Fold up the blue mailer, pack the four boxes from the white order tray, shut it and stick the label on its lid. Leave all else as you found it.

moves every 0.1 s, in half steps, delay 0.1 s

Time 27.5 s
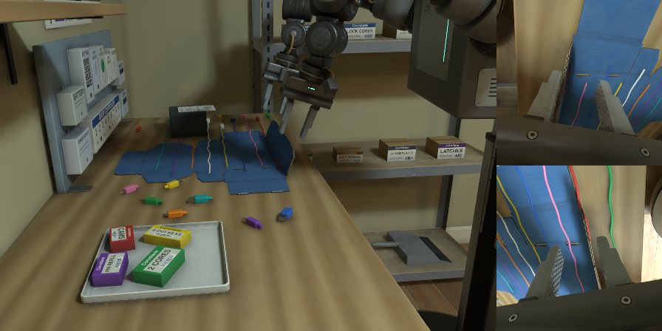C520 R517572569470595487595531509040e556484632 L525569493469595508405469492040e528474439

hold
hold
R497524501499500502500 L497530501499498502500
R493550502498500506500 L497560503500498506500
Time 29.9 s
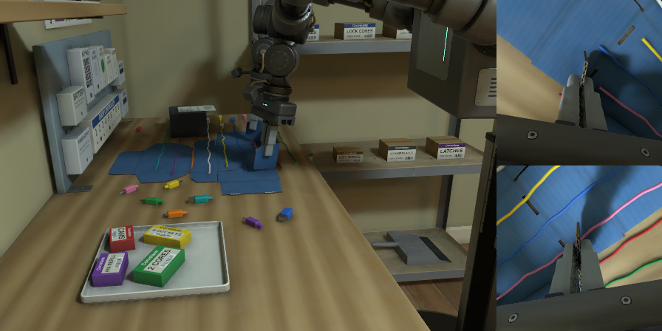C520 R503583560481598500518503598006e539484607 L509583501481598496461497592003e526481453

R500500464508412520500e502494501 L493502538487590519500
R507500464505410523500 L497504539490590522500
R512500466499412525500 L504502537493588525500
R516500467495412526500 L509500535497586526500
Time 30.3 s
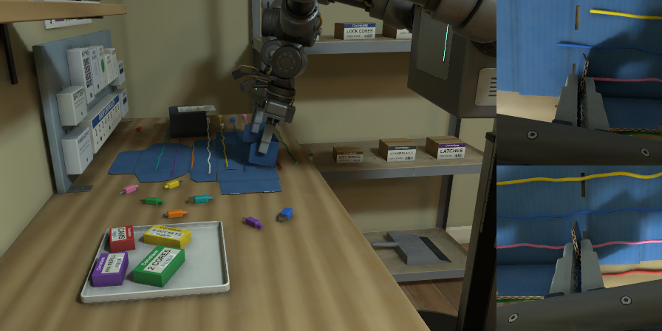C520 R504583553469595489460497591006e540484610 L508583508467594504521502598006e528479458

R522502470491412524500 L516500533501588526500e497500478
R525502471490410522500 L518502532505590523497e492506452
R530504477487412519500 L523502530510588519500e486518427
R528504480484422514505 L523504525512578515505e484528420
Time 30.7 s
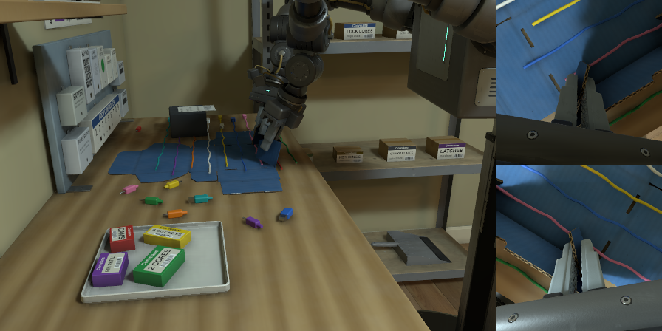C520 R508584547469588465416492553007e546490623 L512583515462588528571509569003e527479451

R505502498496484501500 L505504504506516502500e494510475
R479498512506550489507e480474461 L487504483496450488505
R468496523514594479500 L475500470493406478500
R470498532513604475500 L477496464492394474500
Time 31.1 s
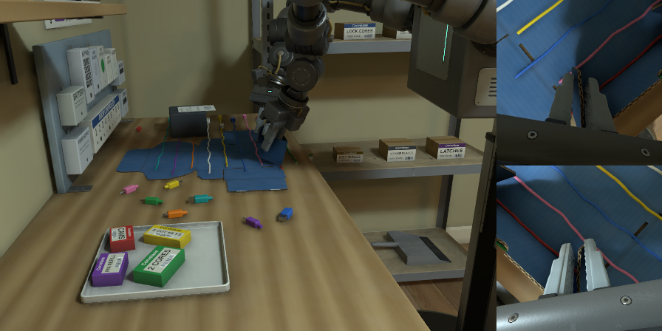C520 R507584549468590471425495566014e545488620 L511583513462590522559506580014e527479453

R474498535510606472500 L483496458498394471500
R478498539506606470508e474476431 L488498455503394469508
R487498542500608470500e483484452 L498500453508392471500
R493492542496602475506 L505492457511398476506
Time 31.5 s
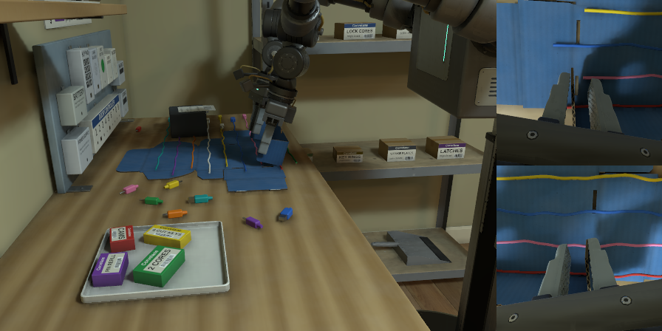C520 R503584556474597495486501599022e540484607 L508583505474597499493499600022e527480456

R499458532495572483500 L507458469507428486500e503478474
R500424523497534490508 L503424480505466493508e515448471
R490424539499502491500 L499426461505498493500e515446442
R481456565498484487507 L497456431507516488507
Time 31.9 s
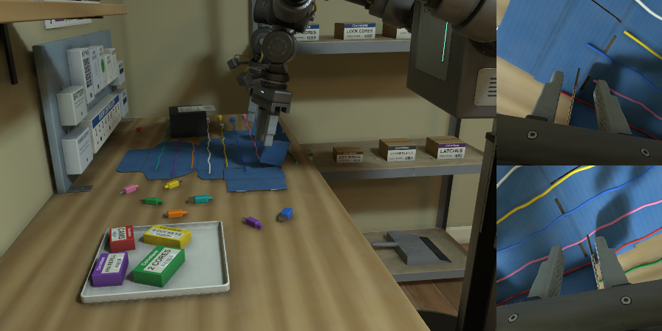C520 R502573562482598500517503598036e543477609 L509572499483598497462497593036e528474449

R467488586496474482500 L490488405508528484500
R460506592494468481506 L483506398509532482506
R464522593496468482500e504532529 L485524401509532482500
R471538585497470484500e493542514 L491538412508528484500
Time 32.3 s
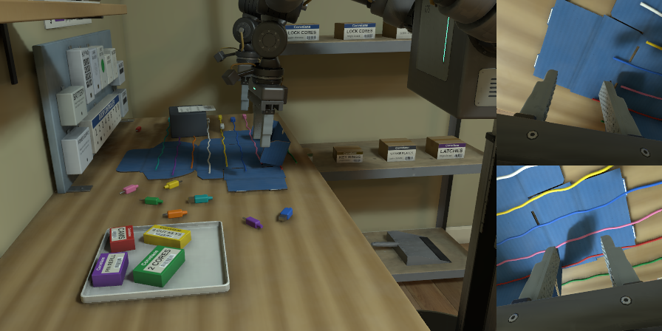C520 R496572577494600495501505600049e546478616 L507571483492600503478495597049e529473431

R483566558498480489500e486562510 L496566439506520489500
R490584528e483568505 L498582471
R497566509e488556504 L498564493
R499530504e495526502 L500528500
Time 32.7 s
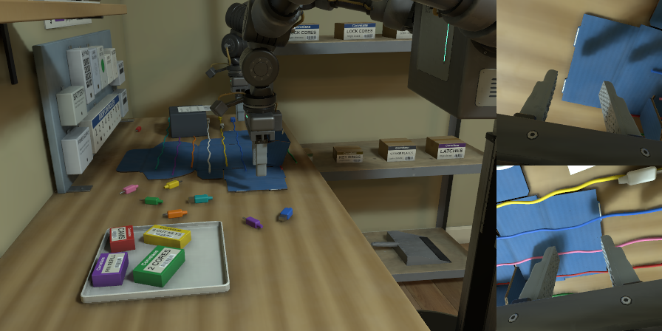C520 R493585587501600493490507599049e544489618 L506584472500600507489493599049e528482418

Re501500503
hold
L501498498
R498500499500498500500
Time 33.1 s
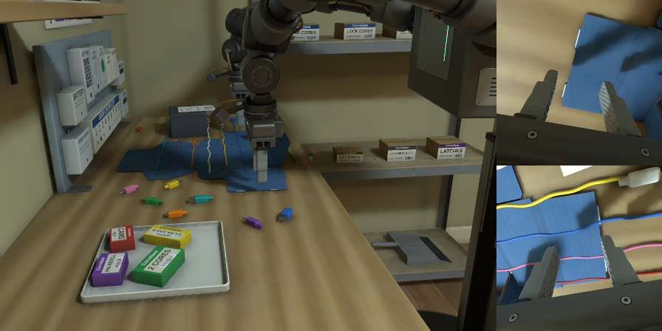C520 R494586588501600493490507599049e543491618 L506585472499600507489493599049e527484419

hold
R500500500
hold
hold
